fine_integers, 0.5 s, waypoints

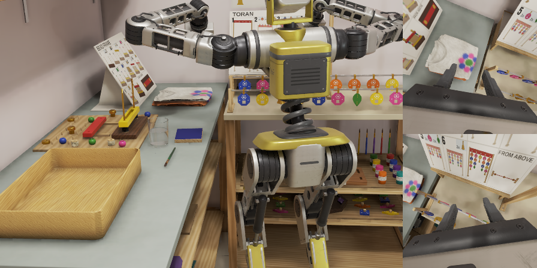R 457 -176 235, 56 19 -81, 33 -95 0, 60. L 462 239 235, 58 -8 -81, -14 -99 0, 59. Base. Camera -1723 542 591, 94 -13 -31, -15 -99 -4
45717,-17568,23500,-28534,-4804,-9317,5987,46225,23876,23507,29401,-2056,9608,5947,0,0,0

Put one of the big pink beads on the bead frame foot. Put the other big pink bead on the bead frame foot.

45738,-17471,23516,-28536,-4807,-9322,5987,46165,23972,23504,29401,-2058,9607,5947,2,3,2285
